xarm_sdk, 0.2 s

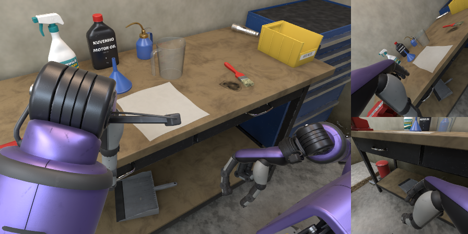R 435 151 401, -21 49 -85, 97 19 -13, 46, tips 26 46 218, 41 118 219, 11 118 219, -18 70 116, -38 68 104. L 569 544 754, 15 3 -99, -95 28 -13, 168, tips 26 19 216, 37 -182 218, 7 -183 219, -22 -184 213, -49 -181 180. Camera 105 634 1221, 65 -41 -64, -53 -85 1
right.set_servo_cartesian([434.6, 150.8, 400.8, -171.5, -31.0, 96.8])
right.set_gripper_position(232)
right.move_thumb(25.9, 45.9, 217.9)
right.move_index(41.5, 117.7, 219.0)
right.move_middle(10.6, 118.2, 218.8)
right.move_ring(-17.6, 70.2, 115.7)
right.move_little(-37.6, 68.4, 104.4)
left.set_servo_cartesian([568.9, 544.2, 753.5, -172.3, 3.9, -105.7])
left.set_gripper_position(850)
left.move_thumb(26.3, 18.5, 216.2)
left.move_index(36.8, -182.4, 218.3)
left.move_middle(7.0, -183.0, 219.2)
left.move_ring(-21.9, -184.0, 212.8)
left.move_little(-49.0, -180.8, 180.0)

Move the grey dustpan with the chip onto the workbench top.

right.set_servo_cartesian([434.9, 151.2, 391.1, -171.7, -30.9, 96.7])
right.set_gripper_position(231)
right.move_thumb(25.8, 45.7, 217.3)
right.move_index(41.5, 117.8, 219.1)
right.move_middle(10.6, 118.4, 218.9)
right.move_ring(-17.8, 70.2, 115.9)
right.move_little(-37.2, 68.2, 104.9)
left.set_servo_cartesian([568.3, 544.5, 744.5, -172.6, 3.9, -105.8])
